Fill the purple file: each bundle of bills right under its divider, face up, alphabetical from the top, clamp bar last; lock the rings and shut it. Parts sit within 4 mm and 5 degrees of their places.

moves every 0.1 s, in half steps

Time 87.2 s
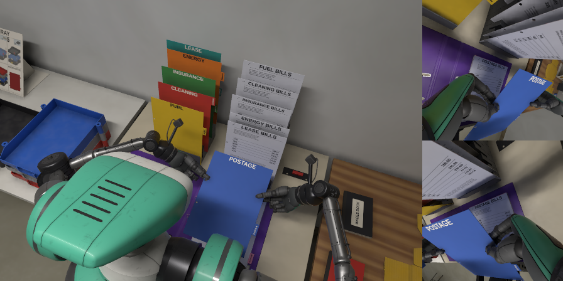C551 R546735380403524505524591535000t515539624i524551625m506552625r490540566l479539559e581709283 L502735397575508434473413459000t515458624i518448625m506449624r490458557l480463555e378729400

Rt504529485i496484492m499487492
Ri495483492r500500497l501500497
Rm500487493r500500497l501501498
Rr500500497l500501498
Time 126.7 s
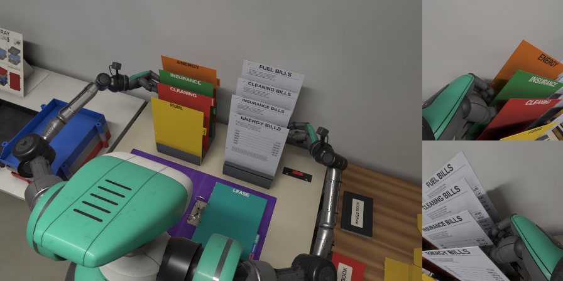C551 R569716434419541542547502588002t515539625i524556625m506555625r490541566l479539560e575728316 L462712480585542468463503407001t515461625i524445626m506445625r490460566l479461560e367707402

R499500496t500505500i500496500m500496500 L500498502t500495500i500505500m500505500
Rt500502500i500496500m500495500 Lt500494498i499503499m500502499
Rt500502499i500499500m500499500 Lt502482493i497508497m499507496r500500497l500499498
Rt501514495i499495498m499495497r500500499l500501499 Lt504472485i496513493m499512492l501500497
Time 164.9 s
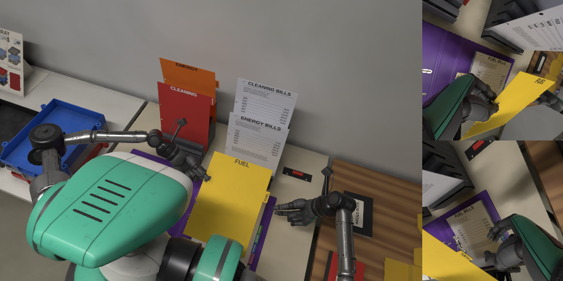C551 R561741372406532509533591526024t515527624i523566626m507566625r490540566l479539559e578715279 L503736397572506431476409467000t514458624i521448625m503449624r490460561l480463556e378702408

R482464517512486512500e510480513
R461476520507492507500e510478513
R445486522
R441492525
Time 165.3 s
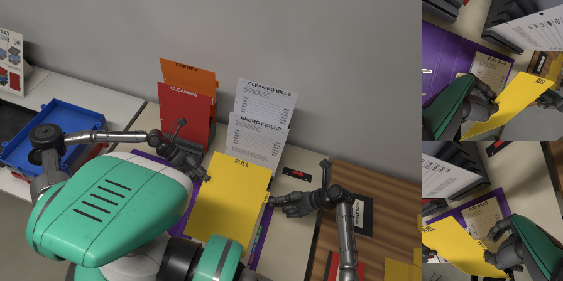C551 R554736376403525504525591534024t515527624i523566626m507566625r490540566l479539559e580711281 L503736397572506431476409467000t514458624i521448625m503449624r490460561l480463556e378703408

R452496519
R466496513
R481498507
hold
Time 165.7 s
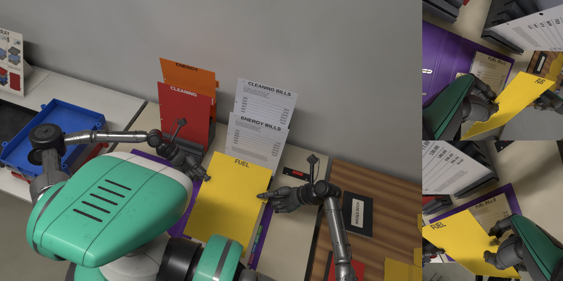C551 R546735379403525505525591534024t515527624i523566626m507566625r490540566l479539559e580710283 L503736397572506431476409467000t514458624i521448625m503449624r490460561l480463556e378703408

hold
hold
Rt500505500i500494500m500495500
hold
Rt500505500i500494500m500494500
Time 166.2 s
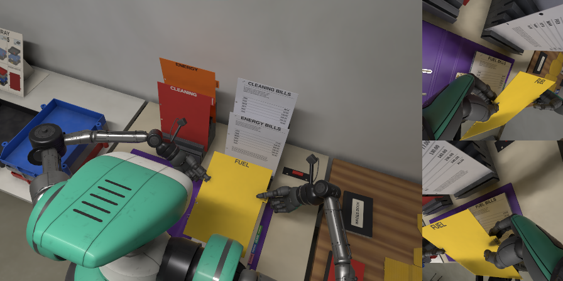C551 R546735379403525505525591534017t515530624i523562626m507563626r490540566l479539559e580710283 L503736397572506431476409467000t514458624i521448625m503449624r490460561l480463556e378703408

Rt500505500i500494500m500494500
Rt500504500i500494500m500494500
Rt500504500i500493500m500494500
Rt500505500i500494500m500494500
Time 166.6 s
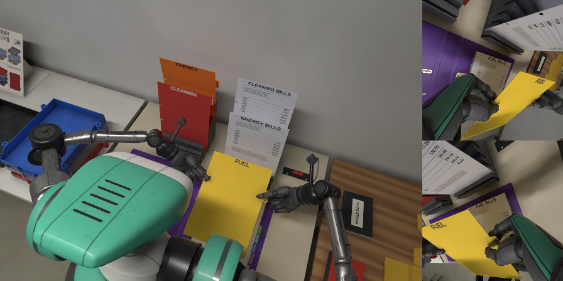C551 R546735379403525505525591534005t515535624i524555626m507556626r490540566l479539559e580710283 L503736397572506431476409467000t514458624i521448625m503449624r490460561l480463556e378703408

Rt500505500i500495499m500495500
Rt500505500i500497499
Rt500501499i500497499
Rt502513495i498492497m499494496r500500499l500500499
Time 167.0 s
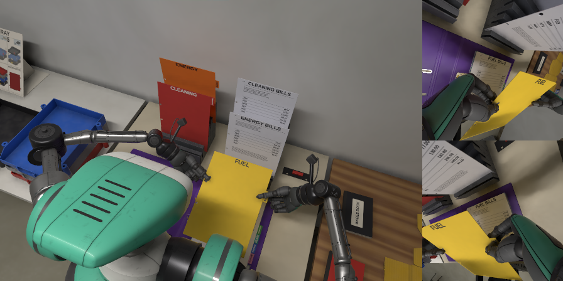C551 R546735379403525505525591534000t515538625i524551626m507552626r490540566l479539559e580710283 L503736397572506431476409467000t514458624i521448625m503449624r490460561l480463556e378703408

Rt503524489i496486494m498488493r500500497l500500497
Rt504532484i495483492m498485490
Rm499486491l502498497
Rt505530485
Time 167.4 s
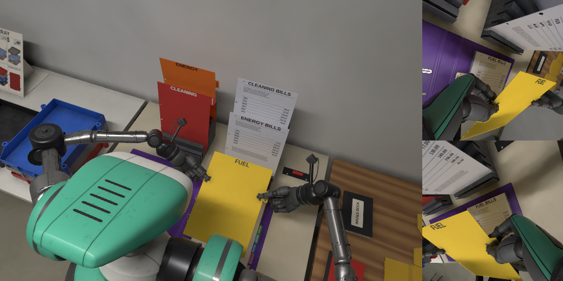C551 R546735379403525505525591534000t514540624i523550625m506550625r491540563l479538556e580710283 L503736397572506431476409467000t514458624i521448625m503449624r490460561l480463556e378703408

hold
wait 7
R500502500 L498502500t502484494i499509497m501507497l499500500
R500504500 L498506500t499500500i500501500m500501500l500500501
R502506500 L500508500t500501500i500499500m500499500l501500500
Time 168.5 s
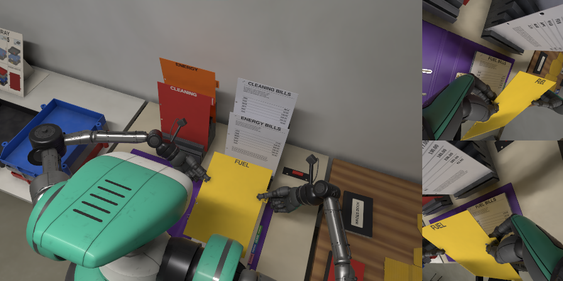C551 R546735379403525505525591534000t515540624i522550625m507550625r491540563l480537556e580710283 L503737397572506431476409467000t514460624i521447626m503448624r490460561l479463556e378703408

R502508500 L498506502t500501500i500498500m500498500l501500500
R500508500 L485506508t500501499i500498499m500498499
R500508500500500502500 L470504515t500502499i499498499m499498499
R506510497495500507500 L453502521i499498500
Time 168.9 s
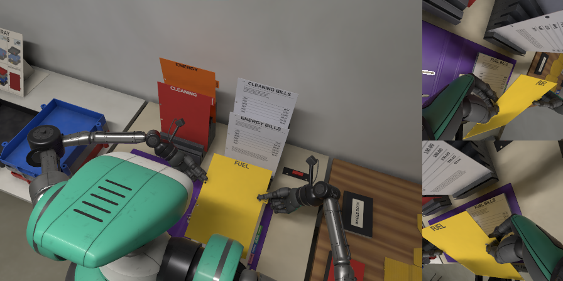C551 R547737380403525505525591534000t515540624i522550625m507550625r491540563l480537556e580711283 L500738399572506431476409467001t514462624i521445625m503446624r490460561l480463556e375704407

R516514496488498512500 L443498525t500501500m500499500
R527522492479498519500 L437494526t500501500i501499500r500500501l500500501
R535530489471496525500 L433490524t501501501i502499500m502498501r500500502l500499502
R532542487468496527500 L423484524i502499500
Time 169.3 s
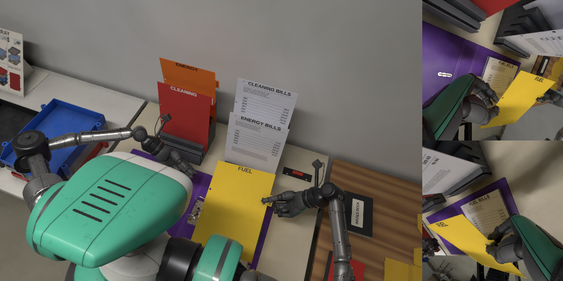C551 R551741378401513501513597522000t515540624i522550625m506550624r491540563l480537556e580716287 L488737404572506431476409467004t514463624i522443625m503445624r490460562l479463557e366703401

R525552490467496525500 L413478525i502499500m502498501r500500502l500499502
R513566494470498519500 L403474527t501501500m502498501r500500502l500499502
R506576499474500512500 L397472530r500500502l500499501
R500566502479500507500 L407474528r500500502l500499501
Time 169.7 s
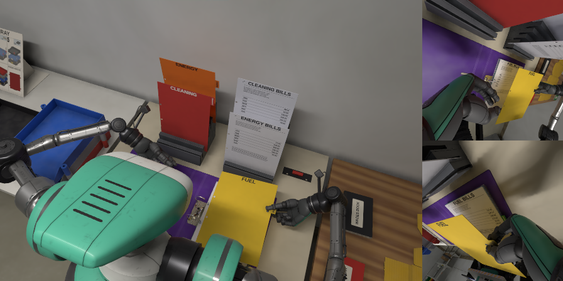C551 R555753377400499498499600501000t515540624i522550625m506550624r491540563l480537556e578725295 L469732409572506431476409467007t515464624i523442625m506442625r490460564l479462559e354700390

R496546503486500502500 L425480523
R498524502492500499500 L455488513r500500501
hold
R500500500500500500500
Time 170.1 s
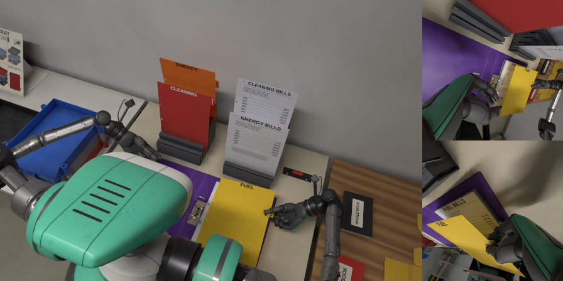C551 R554760377400497498498600494000t515540624i522550625m506550624r491540563l480537556e576728299 L458729412572506431476409467007t515465624i523442625m506442625r490460566l479461559e349699385

hold
hold
hold
R490500503499502496500 L492494515506498499500
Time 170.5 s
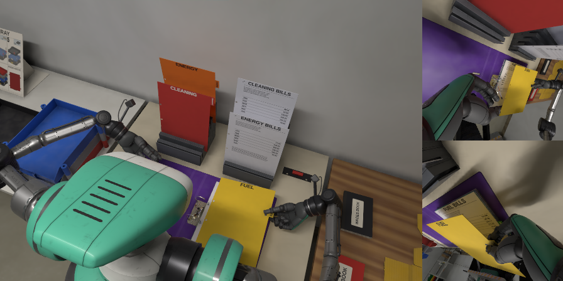C551 R554760377400498498498600494000t515540624i522550625m506550624r491540563l480537556e576728298 L458730412572506431475409467007t515465624i523442625m506442625r490460566l479461559e349699385

R483504509500504490500 L481488533514498498500
R475506512500504486500 L468480557521498495500
R475508512500504486500 L458476573529496492500
R481514509500502490500 L447470591535494491500
